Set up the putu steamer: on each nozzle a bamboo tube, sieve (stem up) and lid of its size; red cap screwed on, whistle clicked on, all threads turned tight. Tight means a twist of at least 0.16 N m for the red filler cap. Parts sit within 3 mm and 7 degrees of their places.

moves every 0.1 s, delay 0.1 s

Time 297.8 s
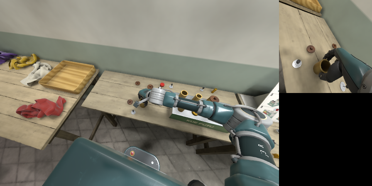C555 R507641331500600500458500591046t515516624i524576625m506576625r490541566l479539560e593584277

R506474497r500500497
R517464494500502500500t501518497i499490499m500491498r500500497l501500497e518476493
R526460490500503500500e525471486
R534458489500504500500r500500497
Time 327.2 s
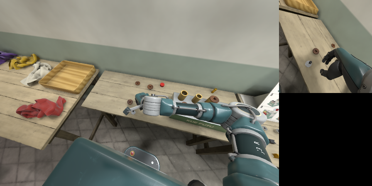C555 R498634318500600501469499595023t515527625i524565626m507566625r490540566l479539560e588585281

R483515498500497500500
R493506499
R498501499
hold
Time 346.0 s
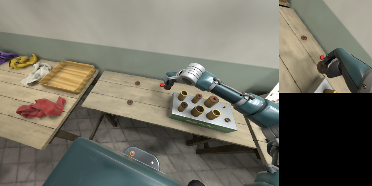C555 R550615343500600500485500599004t515536624i524554625m506557625r490541558l479540553e613567257

R535480461500503500500t500509497r500501499l500501499e522484451
R536482461499503500500e520485447
R536485460499503500500
R536488460499503500500
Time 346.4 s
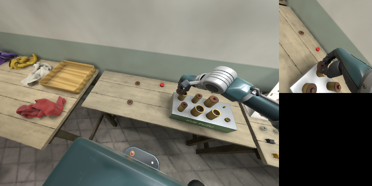C555 R565607327500600500490500599004t515536624i524554625m506557625r490542557l478541551e621561236

R536492460500503500500
R535497461500503500500
R530501467
R522503475499502499500
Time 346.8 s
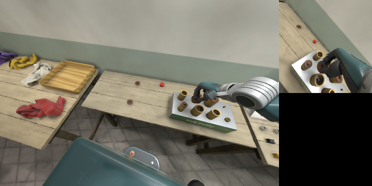C555 R578604312500600501494499600004t515536624i524554625m506557625r490542557l478541551e622558217

R511503486
hold
hold
hold
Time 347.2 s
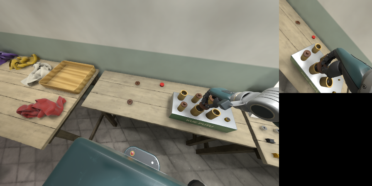C555 R584605306501600500495500600004t515536624i524554625m506557625r490542557l478541551e622556208

hold
hold
R499507500501500501500
R498514501502500501500
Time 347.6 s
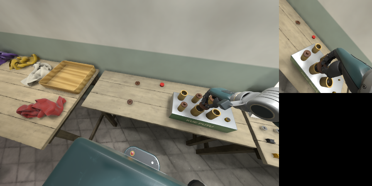C555 R584605306501600500495500600004t515536624i524554625m506557625r490542557l478541551e622556208

R498517501502500501500
R497514501502500500500t499507498i499497499r499501499l500501499
R498511500t499505499m500496498
R498507500t499504499i499498499m500497498
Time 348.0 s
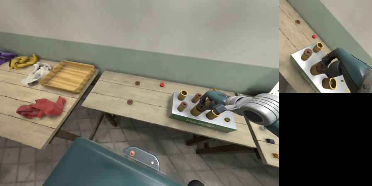C555 R584612306500600503495497600005t515536624i524554625m506557625r490543556l478542551e621558207

R499506500t500502500i500499500m500499500r501500500l500499501
R498505500t501500499i500501500m500501500r501499501
Rt501499499i500501500m500501500
Ri500502500m500502500
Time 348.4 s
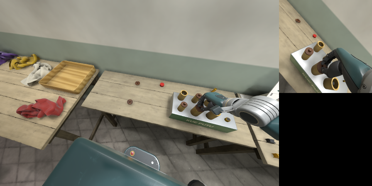C555 R584614307500600503495497600007t515535624i524555625m506558625r490542556l478541551e622558207

R499500499t500498500i500503500m500502500
Rt500494501i500508500m500506500r500500501l501500501
Rt500493501i500510500m500506500r500499504l500500503
Rt500495500l501499503
